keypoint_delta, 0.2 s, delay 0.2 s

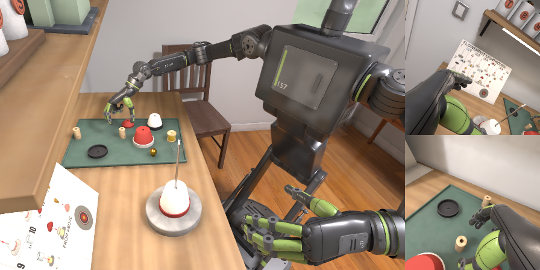R -263 548 784, 14 92 -38, -94 1 -33, 64, tips 15 7 124, 24 85 125, 6 87 125, -10 40 66, -21 39 60. L 158 319 249, -59 38 71, 77 0 64, 96, tips 15 12 123, 21 -106 124, 4 -106 125, -13 -107 122, -28 -104 102. Base. Camera 625, 7 59 80, 99 -12 0

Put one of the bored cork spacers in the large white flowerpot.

R503525490487500495513500504t500507500i500491500m500492500r500501500l500500500 L500500500 B500500500
